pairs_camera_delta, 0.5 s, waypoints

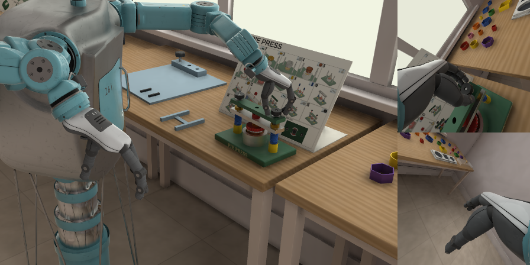R -151 86 843, -2 90 44, 92 19 -35, 96, tips 15 -12 123, 21 106 124, 4 106 125. L 225 -65 1388, 1 90 44, -98 9 -16, 36, tips 15 -21 125, 24 -72 126, 7 -72 125. Base. Camera 710, 1 -90 -44

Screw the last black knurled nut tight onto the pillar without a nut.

R: position x=+0 y=+0 z=+0 | L: position x=+1 y=+1 z=+1 rotation rx=+1.2 ry=-53.8 rz=-26.6 thumb thumb_x=+0 thumb_y=+0 thumb_z=+0 index index_x=+0 index_y=-1 index_z=+0 middle middle_x=+0 middle_y=+0 middle_z=+0 | base forward=+0 left=+0 turn_left=+0.0
